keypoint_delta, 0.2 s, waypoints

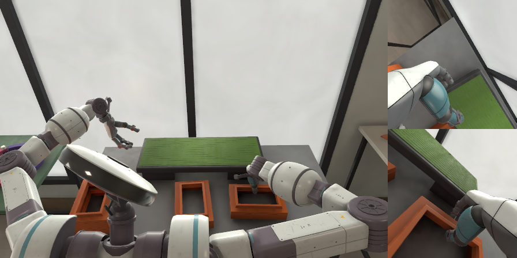R 257 1014 960, 14 99 -2, 6 1 100, 30, tips 21 33 153, 29 82 154, 6 83 154. L -360 869 1202, 88 47 -2, 47 -88 -1, 86, tips 22 -5 153, 30 -111 155, 6 -111 154. Base. Camera 1065, -2 57 82, 100 4 0

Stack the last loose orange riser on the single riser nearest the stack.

R500487500501500516499500484t503530490i500479493m500489496 L500500500498504500502496500i500501500m500500500 B500500500
